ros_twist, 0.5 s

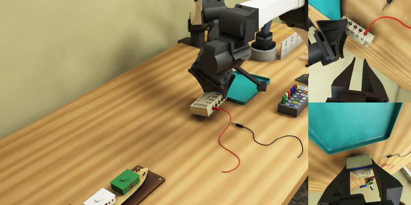R 398 119 39, 44 22 -87, -23 96 13, 60. L 490 183 122, 0 -77 -64, 87 32 -38, 24. Camera 1193 852 629, -52 -70 -49, -77 63 -8

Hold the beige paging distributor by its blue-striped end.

right_twist: {linear: {x: 0.011, y: -0.009, z: 0.073}, angular: {x: 0.33, y: 0.08, z: -0.02}}
right_gripper: {position: 0.050}
left_twist: {linear: {x: -0.023, y: 0.017, z: -0.001}, angular: {x: 0.00, y: 0.00, z: 0.02}}
left_gripper: {position: 0.024}
